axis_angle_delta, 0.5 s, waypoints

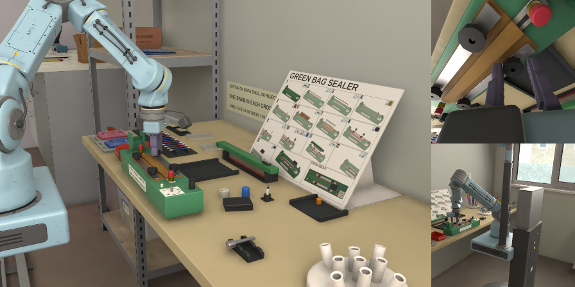R 438 68 79, 0 0 -100, 59 81 0, 29. Base. Camera 79 -977 417, 44 85 -28, 89 -46 0

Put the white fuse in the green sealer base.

position: 0.9 -1.5 2.0; rotation: 0.00 0.00 1.00 4.9; gripper: 1.2
base: 0.0 0.0 0.0
